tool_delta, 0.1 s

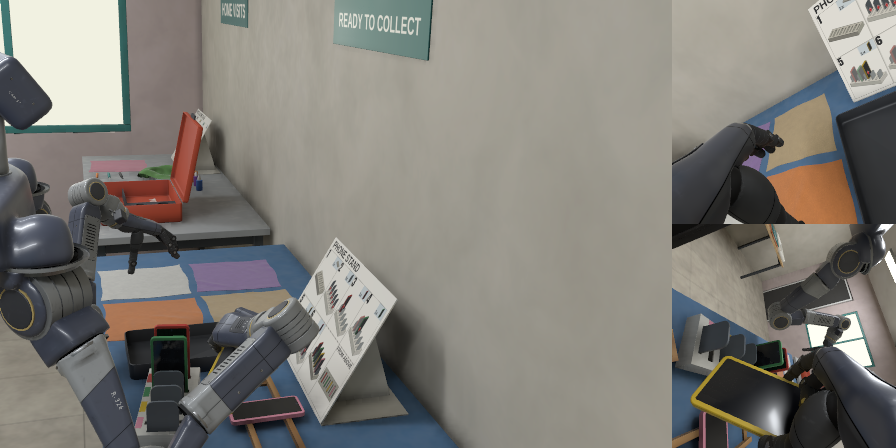R -157 621 1241, 2 77 63, -89 -27 36, 45, tips 16 7 124, 16 88 125, 6 45 62, -10 43 56, -22 42 51. L -425 618 1738, 13 99 11, -78 17 -60, 96, tips 15 12 123, 21 -106 124, 4 -106 125, -13 -107 122, -28 -104 102. Base. Camera 820, 1 28 96, 100 -4 0

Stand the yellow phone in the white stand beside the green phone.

R495524504495490490485t502538493i503462493m500500500r500500500l500500500 B500500500
